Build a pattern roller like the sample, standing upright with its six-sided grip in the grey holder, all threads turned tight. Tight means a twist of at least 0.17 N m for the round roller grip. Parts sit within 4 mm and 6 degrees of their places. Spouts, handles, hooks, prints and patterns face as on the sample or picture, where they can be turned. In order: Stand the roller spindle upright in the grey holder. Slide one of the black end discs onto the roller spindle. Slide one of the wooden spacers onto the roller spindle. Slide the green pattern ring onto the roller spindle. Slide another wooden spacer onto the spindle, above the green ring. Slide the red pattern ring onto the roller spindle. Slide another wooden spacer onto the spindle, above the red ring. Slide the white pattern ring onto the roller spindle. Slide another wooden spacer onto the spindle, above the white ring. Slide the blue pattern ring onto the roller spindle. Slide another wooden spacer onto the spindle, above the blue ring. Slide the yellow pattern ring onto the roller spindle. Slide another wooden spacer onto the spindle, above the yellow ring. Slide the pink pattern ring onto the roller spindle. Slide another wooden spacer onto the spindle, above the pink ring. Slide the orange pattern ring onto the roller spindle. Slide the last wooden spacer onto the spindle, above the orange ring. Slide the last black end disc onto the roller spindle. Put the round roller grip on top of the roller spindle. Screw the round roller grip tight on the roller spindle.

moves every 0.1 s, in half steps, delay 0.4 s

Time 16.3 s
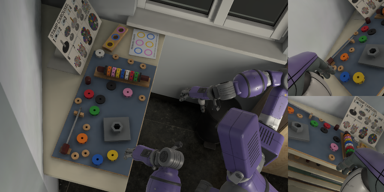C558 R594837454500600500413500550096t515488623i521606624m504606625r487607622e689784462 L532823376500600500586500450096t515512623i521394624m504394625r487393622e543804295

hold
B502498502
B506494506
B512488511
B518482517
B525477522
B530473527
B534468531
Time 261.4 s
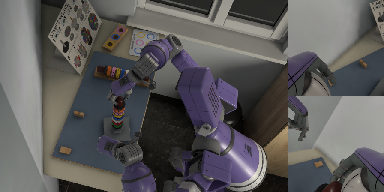C558 R507809438500600500402500478026t515527624i524568625m506568625r490541558e562792503 L500822391512594532594500465038t515489624i515417625m506456574r490460566e546816310

R500500500500568500500r499501499
R500500500500564500500t501512497i499495499m500494498r500501499
R500500500500552500500t500504499i500498499m500498499r501500500
R500500500500534500500t500499500i500501500m500501500r501499501
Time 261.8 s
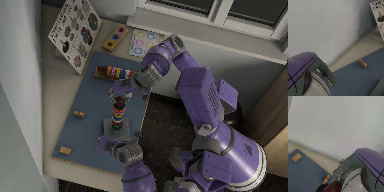C558 R507809438500600500403500526026t515527624i524568625m506568625r490542557e562785495 L500822391512594532594500465038t515489624i515417625m506456574r490460566e546816310

R500500500500508500500t500499500i500501500m500501500r500499501
R500500500500478500500t500499500i500502500m500502500
R500500500500436498500t500498500i500502500m500502500e512516550
R500500500500402498500
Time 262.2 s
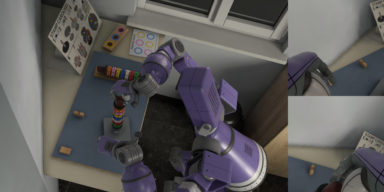C558 R507809437500600500422500562028t515526624i524568625m506569625r491543556e560782486 L500822391512594532594500465038t515489624i515417625m506456574r490460566e546816309

R500500502500384500500t500499500
R500500502498380502500t500499500r500499503
R500500502498380502500t500498500i500501500r500499505e500562557
R500500500498380500500r500499505
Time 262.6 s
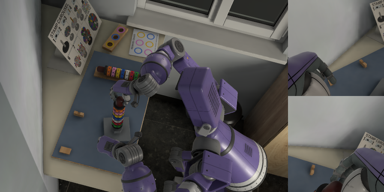C558 R507809437501600500409501541032t515524624i524571625m506571625r490542557e562785494 L500822391512594532594500465038t515489624i515417625m506456574r490460566e546816309

R500500500500380500500r500499506
R498500500498386500500t501502500i500499500m500498500r500499505
R498500500498414502500t501508500i500493500m500492500
R500500500500448502500t501501500i500500501m501500500
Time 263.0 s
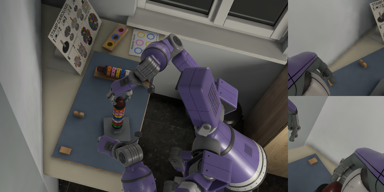C558 R507809438500600500409500459034t514522624i524571625m506572625r490541560e561797506 L500822391512594532594500465038t515489624i515417625m506456574r490460566e546816309

R502500500500478500500t500505499i499499500m500499499r500500499
R500500500500494500500t500512497i499498499m500497498r500500497
Rt500515496i499494498m500493498
R500500500m500493498r500500497
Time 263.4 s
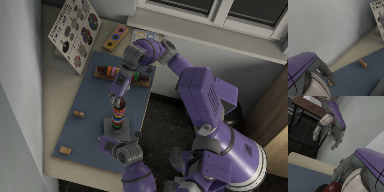C558 R507809437500600499455499411029t515525624i524568625m506568625r490540566e556805503 L500822391512594532594500465038t515489624i515417625m506456574r490460566e546816309

Rt500511498i499493499m500492498r500500497
R500500500500502500500t500508498i500495499m500494498r500500497
R500500500500512500500r500500497e507488506
R500500500500524500500t500510498m500495499r500501497
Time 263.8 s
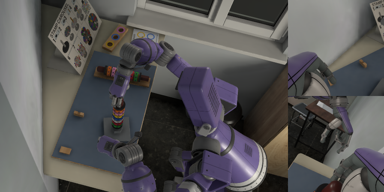C558 R507809437500600500460500408027t516527623i523569625m506569625r490540563e555805503 L500822391512594532594500465038t515489624i515417625m506456574r490460566e546816309

R500500500500544500500i499497500
R500500500500558500500
R500500500500566500500i499497499r500501498
R500500500500568500500t502511498i499495499m500493498
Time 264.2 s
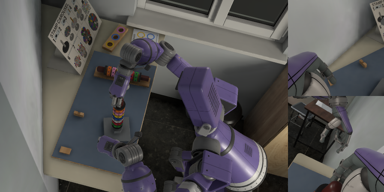C558 R507809437500600500455500411027t515526624i524568625m506568625r490540560e557804504 L500822391512594532594500465038t515489624i515417625m506456574r490460566e546816310

R500500500500568500500t502513497
R500502500500568500500t502511497r499501499e516460491
R500502498500568500500t502513496
R500500500500570500500t502511497r500501499
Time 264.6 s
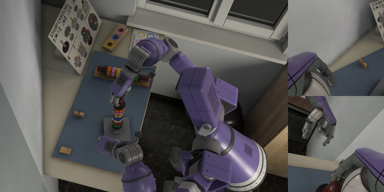C558 R507809437500600500424500435027t514527624i524568625m506569625r490541557e560799506 L500822391512594532594500465038t515489624i515417625m506456574r490460566e546816310

R500500500500568500500t501509498i500496499m499494498
R500500500500568500500
R500502498500568500500
R500502498500568500500e496464452
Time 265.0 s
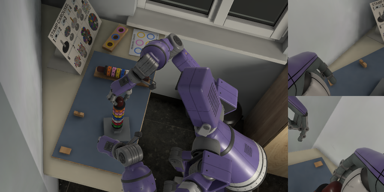C558 R507809437500600500403500477027t515527624i523568625m506569625r489543556e563792503 L500822391512594532594500465038t515489624i515417625m506456574r490460566e546816310

R500500500500568500500t501511498
R500500500500564500500t501509498i499497499m500495499
R498502500500552500500t500503500i500499500m500498500
R500502500500534498500t500499500i500501500m500501500
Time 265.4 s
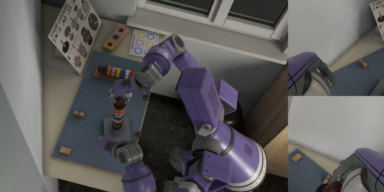C558 R507809437500600500403500525027t515526624i524568625m506569625r490543555e562785495 L500822391512594532594500465038t515489624i515417625m506456574r490460566e546816310

R500500500500508498500t500499500i500501500m500501500
R500502500500478500500t500498500i500502500m500502500
R500502500500438500500i500502500m500502500e513518554
R500500502500402500500t500498500
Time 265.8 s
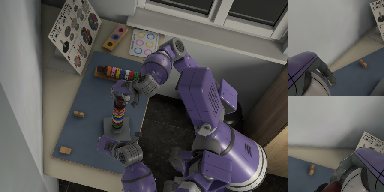C558 R507809437500600500422500562028t515526624i524569625m506569625r490543555e560781486 L500822391512594532594500465038t515489624i515417625m506456574r490460566e546816310

R500498502500384500500r500500501
R500500502498382500500t500498500i500501500r500499505e506562575
R500500500498382500500
R500498500498382502500r500499505
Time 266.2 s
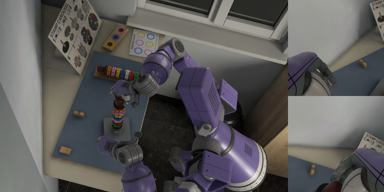C558 R507809437501600500408500540032t515524624i524571625m506571625r490543555e562785495 L500822391512594532594500465038t515489624i515417625m506456574r490460566e546816310

R500500500498380502500r500499505e477556511
R498500502498384500500t500503500i500498500m501497500r500498506
R498500500500414500500t500505500i500492500m501492500
R500502500500450502500i500490500m500495500
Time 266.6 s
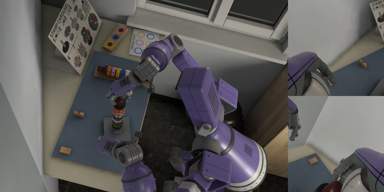C558 R507809437501600501408501460035t515522624i524572625m506572625r490542560e561797506 L500822391512594532594500465038t515489624i515417625m506456574r490460566e546816310

R500500500500490502500t500499500i500495500m499500500
R500500500500518500500t500505499i499500499m500498499
R500502500502542498500t501512497i499498498m500495498r500501498
R500500500500558500500t502515497i499496499m500493498r500500497e524476520
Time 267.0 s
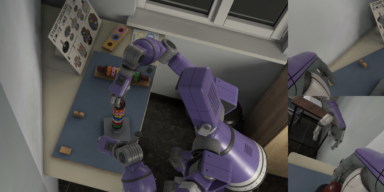C558 R507809437500600500455500411029t515524624i524568625m507568626r490540566e556804503 L500822391512594532594500465038t515489624i515417625m506456574r490460566e546816309

R500500500500566500500t502513497i499495499r500500497
R500500500500568500500i499494499r500500497
R500500500500570500500r500500497
R500500500500570500500t501514496i499493498m500492497r500500497
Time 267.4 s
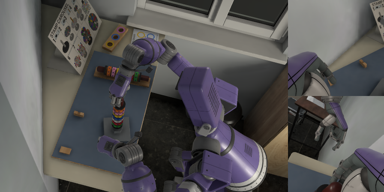C558 R507809437501600500441500419028t515525624i524567625m506568625r490540565e559802506 L500822391512594532594500465038t515489624i515417625m506456574r490460566e546816309

R500500500500566500500t501516496m500491497r500500497
R500500500500568500500t501511498i499495499m500493498r500501497e494476472
R500500500500568500500r500501497
R500500498500568500500t501512497
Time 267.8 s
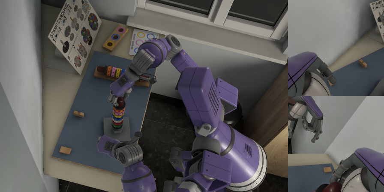C558 R507809437500600500411500455027t515525624i524567625m506568625r490540561e562796506 L500822391512594532594500465038t515489624i515417625m506456574r490460566e546816309

R500500500500568500500r500501498
R500500500500568500500
R500500500500568500500r500501499e499460447
R500500498500564500500t501509498i499496499m500495498r500501500
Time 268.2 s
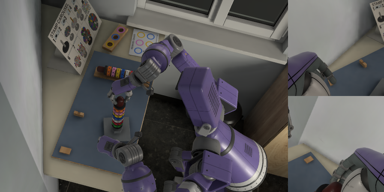C558 R507809437500600500400500501027t515525624i524566625m506568625r490541557e561790499 L500822391512594532594500465038t515489624i515417625m506456574r490460566e546816310

R500500498500552500500t500503500i500499500m500498500r500500501
R500500500500536500500t500499500i500501500m500501500r500499500
R500500500500508500500t500499500m500501500r500499500
R500502500500478500500t500499500i500502500m500502500
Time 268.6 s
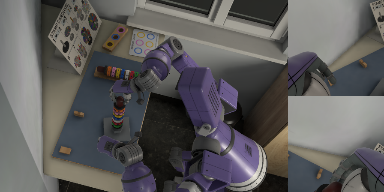C558 R507809438500600500412500547027t515525624i524567625m506568625r490542556e560783490 L500822391512594532594500465038t515489624i515417625m506456574r490460566e546816310

R500502502500438498500t500498500i500503500m500502500e512516550
R500500502500404498500t500497500i500503500m500503500
R502500502500386500500t500498500i500503500r500500502
R500500500500378502500r500499505e506562575
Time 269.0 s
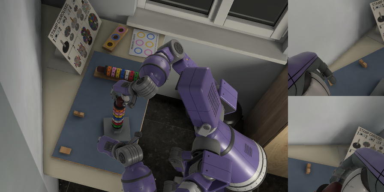C558 R507809437500600500419500559031t515523624i524568625m506569626r490542556e560783487 L500822391512594532594500465038t515489624i515417625m506456574r490460566e546816310

R500500500498380502500r500499505
R500500500498382500500r500499506
R500500502498382500500r500500505
R498500502498388500500t500503500i500497500m500497500r500500504e472546490
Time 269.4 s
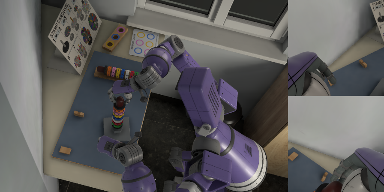C558 R507809437501600500400501500036t515521624i524572625m506572626r490541557e562792502 L500822391512594532594500465038t515489624i515417625m506456574r490460566e546816310

R498500500498416502500t500509500i500495500m500494500
R500500498500448502500t500510500i500495500
R500500500502476500500t500501500i500495500m500494500
R500500500t500503499i500498500m500497499
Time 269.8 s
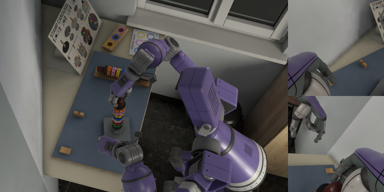C558 R507809438500600500433500426036t515521624i524572625m506572626r490540564e558803505 L500822391512594532594500465038t515489624i515417625m506456574r490460566e546816310

Rt501510497i499495498m500495497r500500498
Rt501519495i499494498m500494497r500500497
Rt501520495i499493498m500492497
Rt501518495r500500497
